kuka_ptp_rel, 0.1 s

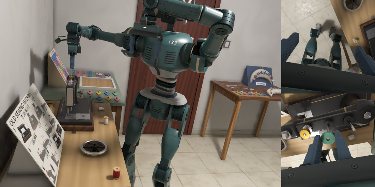R joints 88 98 -79 120 -85 98 -108, 309 -444 314, 0 1 -100, -77 -64 -1, 27. L joints 127 20 -97 89 -56 96 -111, 414 44 486, 0 0 -100, 0 -100 0, 110. Torso joints 450. Base. Camera 1323 478 641, -86 -40 -32, -46 88 13

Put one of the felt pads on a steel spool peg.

R: PTP_REL {A1 -0.26, A2 0.06, A3 -0.21, A4 0.06, A5 -0.20, A6 -0.43, A7 -0.03}
R: GRIP(15.2)
